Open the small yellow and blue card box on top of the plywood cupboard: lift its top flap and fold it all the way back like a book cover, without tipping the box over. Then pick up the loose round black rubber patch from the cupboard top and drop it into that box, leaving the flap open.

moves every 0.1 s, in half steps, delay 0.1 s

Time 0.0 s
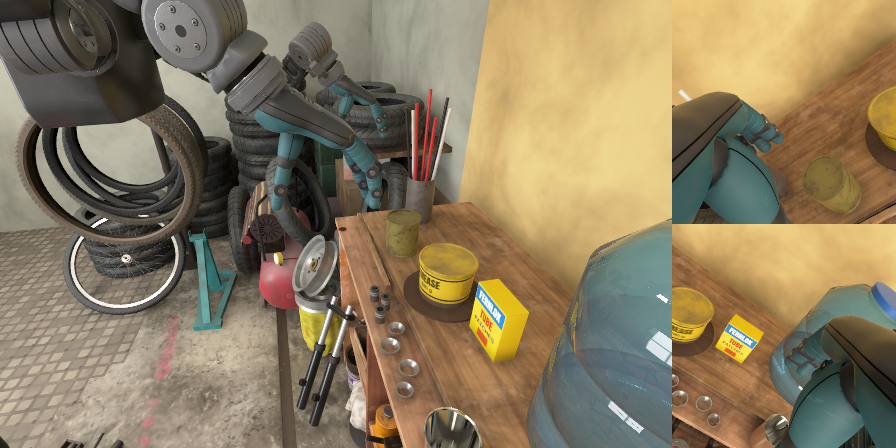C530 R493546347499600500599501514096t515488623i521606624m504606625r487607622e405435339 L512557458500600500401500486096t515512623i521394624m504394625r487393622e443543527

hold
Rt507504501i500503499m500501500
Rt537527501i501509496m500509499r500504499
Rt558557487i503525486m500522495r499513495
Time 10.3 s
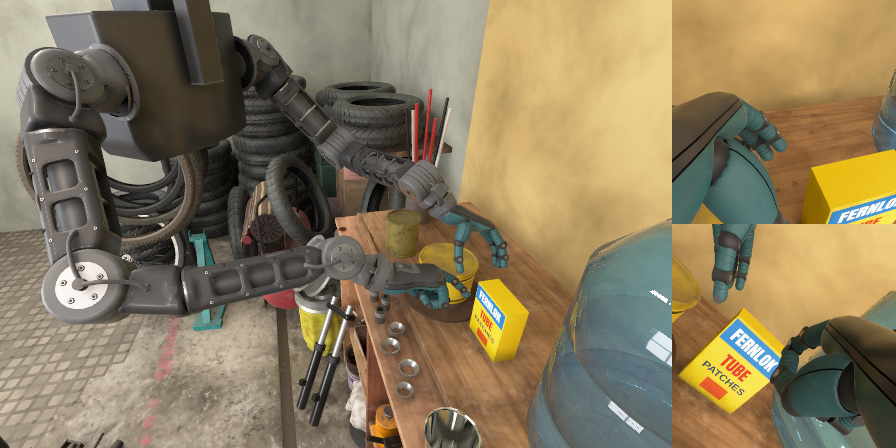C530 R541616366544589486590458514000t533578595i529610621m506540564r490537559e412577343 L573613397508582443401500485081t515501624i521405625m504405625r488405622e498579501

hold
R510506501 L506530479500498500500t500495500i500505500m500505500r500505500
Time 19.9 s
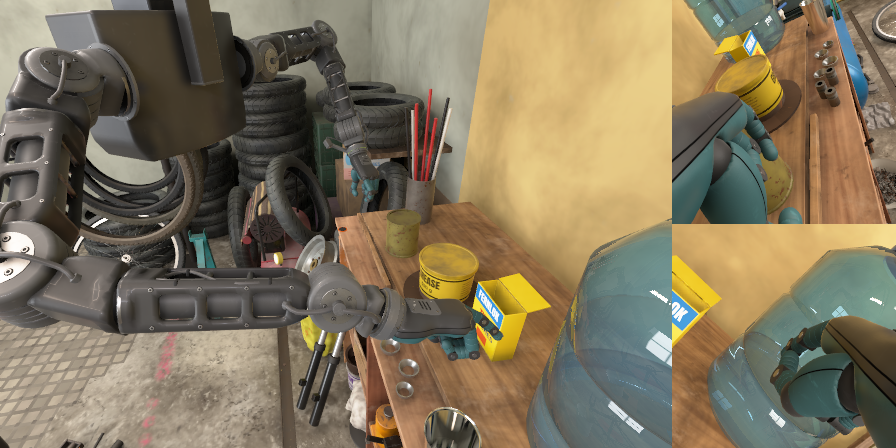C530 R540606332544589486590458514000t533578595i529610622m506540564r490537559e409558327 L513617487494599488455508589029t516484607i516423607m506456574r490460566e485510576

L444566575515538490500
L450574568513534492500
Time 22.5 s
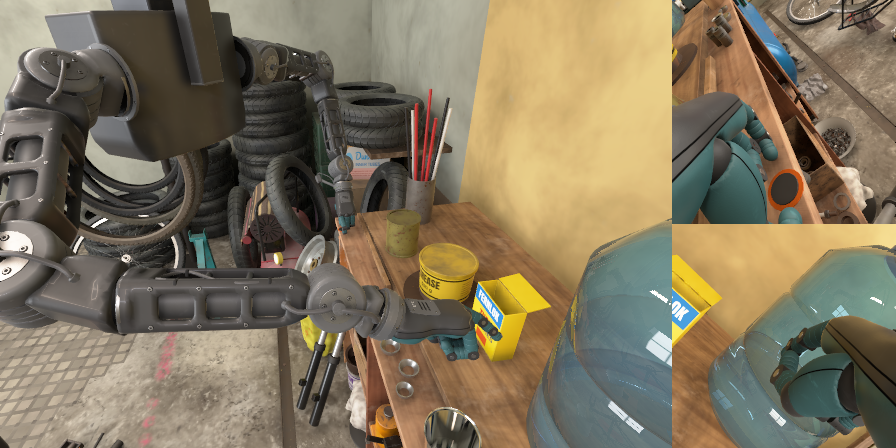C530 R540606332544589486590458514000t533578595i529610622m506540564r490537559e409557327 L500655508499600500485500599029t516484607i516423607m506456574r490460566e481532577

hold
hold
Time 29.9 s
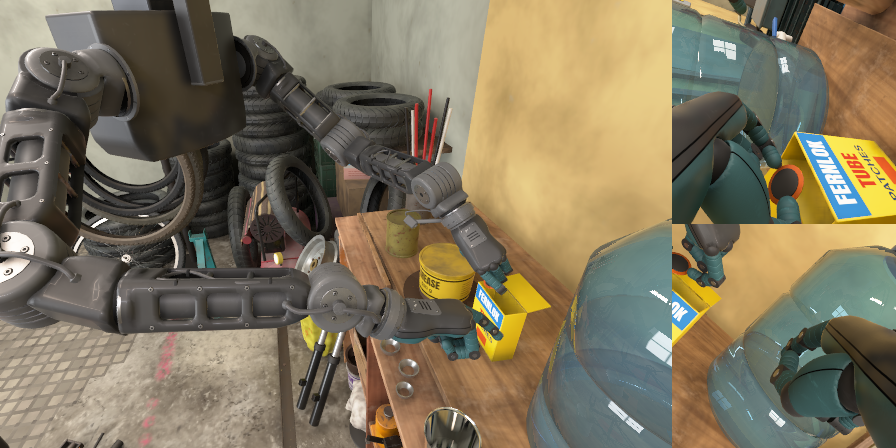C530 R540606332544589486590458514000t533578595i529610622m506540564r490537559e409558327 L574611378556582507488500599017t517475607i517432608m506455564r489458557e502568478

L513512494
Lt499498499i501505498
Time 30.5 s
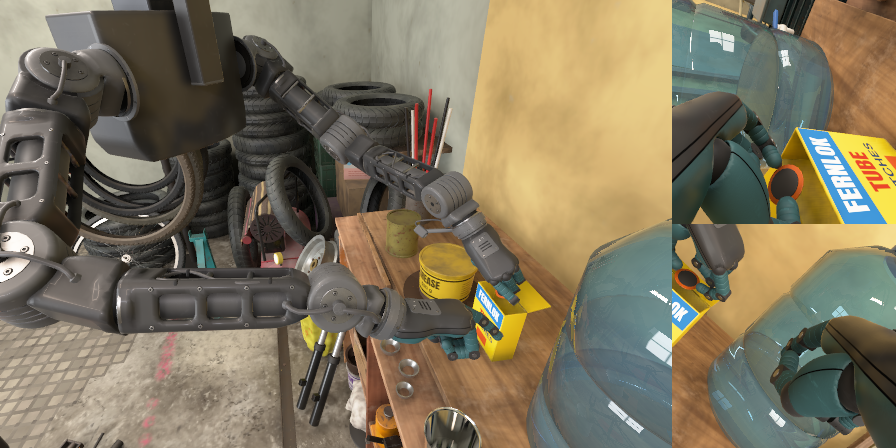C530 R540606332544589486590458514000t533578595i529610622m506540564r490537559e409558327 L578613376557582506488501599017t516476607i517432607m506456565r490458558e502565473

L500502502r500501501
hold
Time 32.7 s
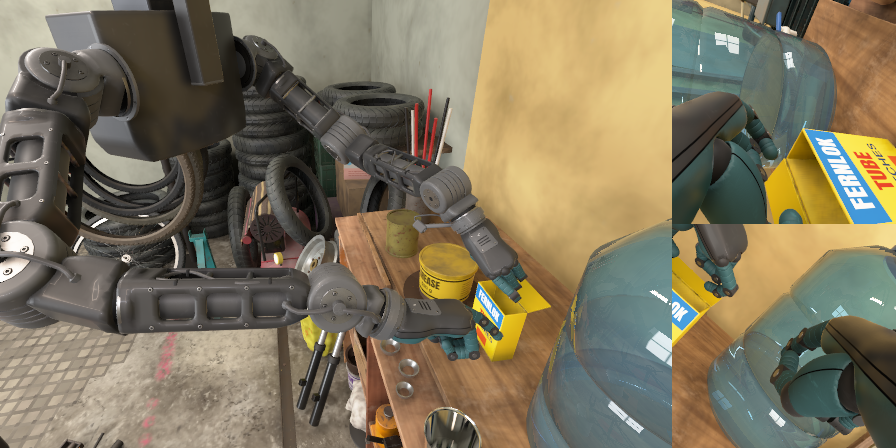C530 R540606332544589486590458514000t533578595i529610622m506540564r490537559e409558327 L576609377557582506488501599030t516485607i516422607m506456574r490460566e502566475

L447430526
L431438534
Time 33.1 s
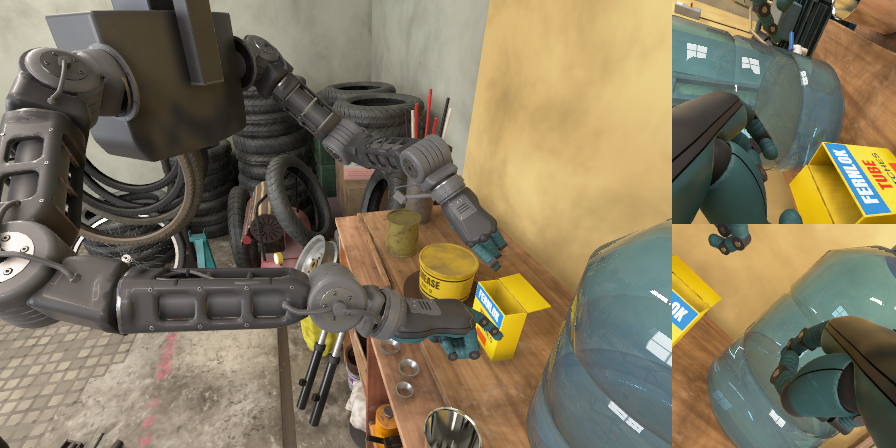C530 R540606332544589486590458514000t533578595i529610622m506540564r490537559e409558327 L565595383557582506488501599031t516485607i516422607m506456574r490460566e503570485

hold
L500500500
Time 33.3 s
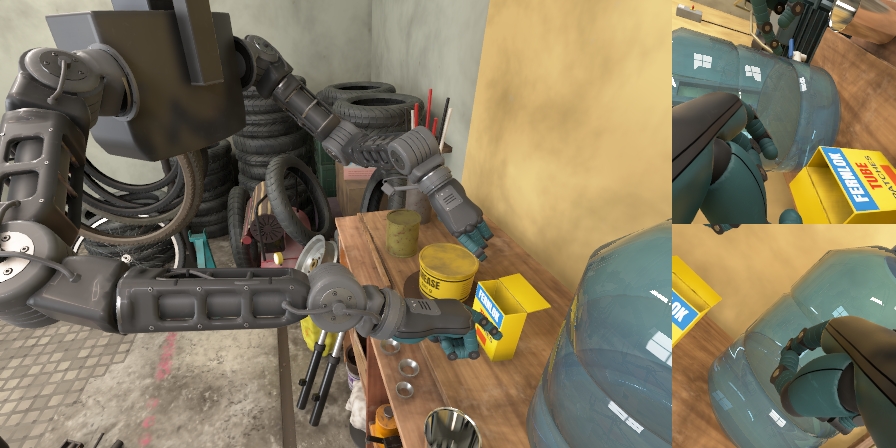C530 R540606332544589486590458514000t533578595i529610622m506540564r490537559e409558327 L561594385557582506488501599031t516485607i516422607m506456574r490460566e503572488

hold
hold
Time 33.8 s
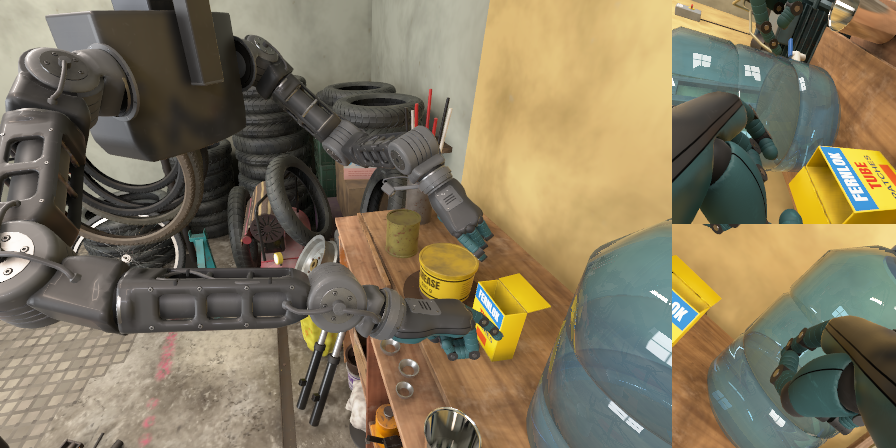C530 R540606332544589486590458514000t533578595i529610622m506540564r490537559e409558327 L562593385557582506488501599031t516485607i516422607m506456574r490460566e503572488

L500500498
hold
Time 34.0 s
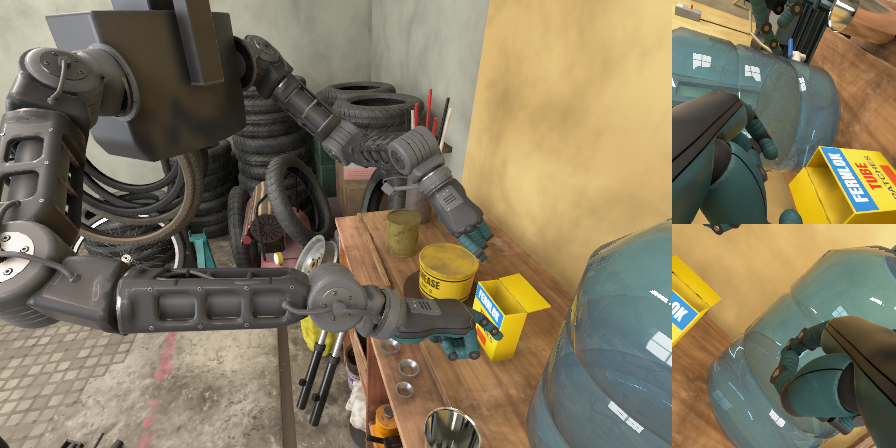C530 R540606332544589486590458514000t533578595i529610622m506540564r490537559e409558327 L562593384557582506488501599031t516485607i516422607m506456574r490460566e503572488

hold
hold
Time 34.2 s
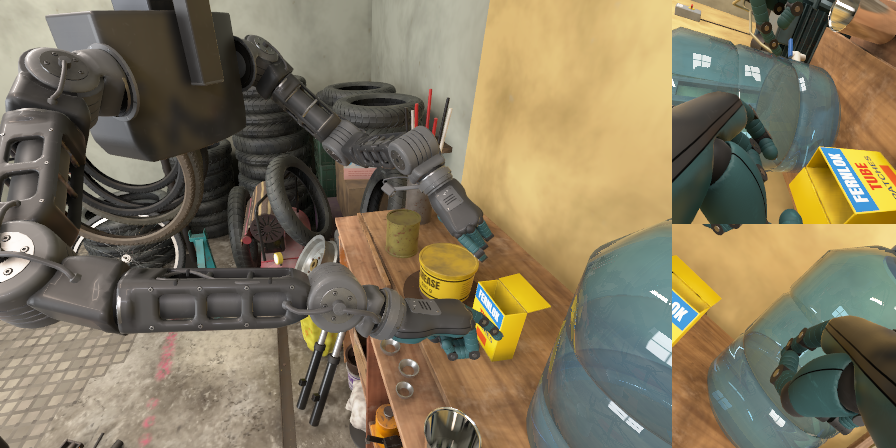C530 R540606332544589486590458514000t533578595i529610622m506540564r490537559e409558327 L562593384557582506488501599031t516485607i516422607m506456574r490460566e503572488

hold
hold
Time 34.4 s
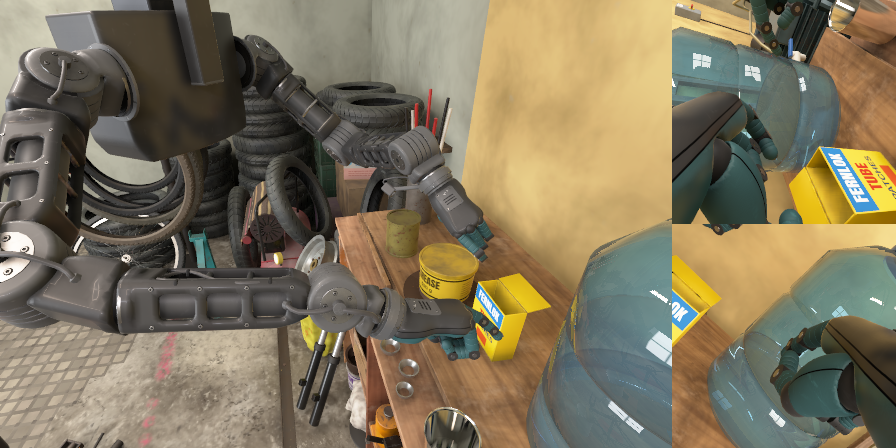C530 R540606332544589486590458514000t533578595i529610622m506540564r490537559e409558327 L562593384557582506488501599031t516485607i516422607m506456574r490460566e503572488

hold
hold
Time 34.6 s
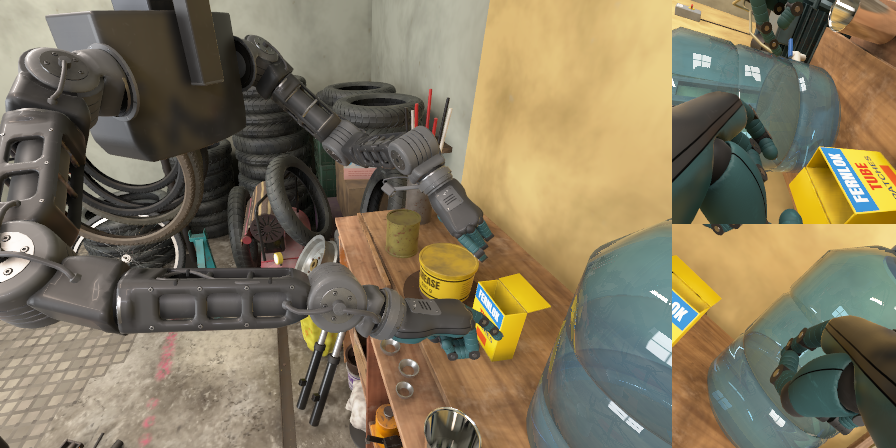C530 R540606332544589486590458514000t533578595i529610622m506540564r490537559e409558327 L562593384557582506488501599031t516485607i516422607m506456574r490460566e503572488

done
